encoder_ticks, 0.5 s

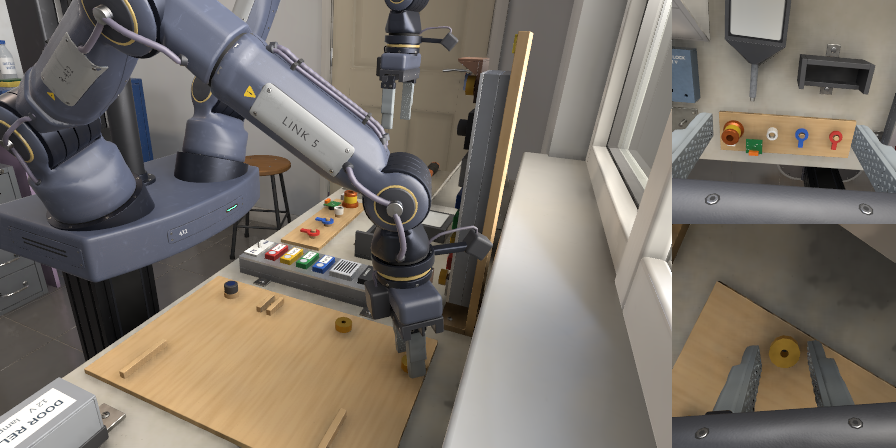R joints 0 60 2 68 -22 47 -23, 629 -167 783, 12 10 -99, 59 -81 0, 36. L joints -10 19 -8 93 -19 71 10, 461 245 1003, 0 0 -100, 0 -100 0, 110. Torso joints 473. Base. Camera 721 -601 1149, -38 83 -40, 90 43 3
2053,2732,2070,2820,1793,2581,1791,36,1933,2263,1962,3102,1835,2851,2156,110,473,0,0,2048

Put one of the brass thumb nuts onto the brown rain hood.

2055,2742,2069,2813,1793,2577,1791,17,1933,2263,1962,3102,1835,2851,2156,110,473,0,0,2048
